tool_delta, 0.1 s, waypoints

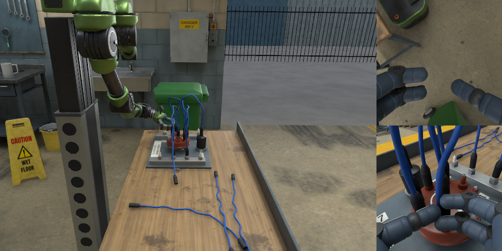R -85 617 1541, 72 36 -59, -63 1 -77, 0, tips 0 -7 128, 12 10 130, -12 1 124. L -504 291 2149, -8 95 -30, -79 12 60, 26, tips 0 22 130, 12 -21 131, -12 -21 130. Base. Camera 750, 0 36 93, 100 -1 0

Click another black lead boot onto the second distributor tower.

R490503507500500498500t500521482i500481489m500496498 L500500500499500500501t500501499i500500500m500500500 B500500500
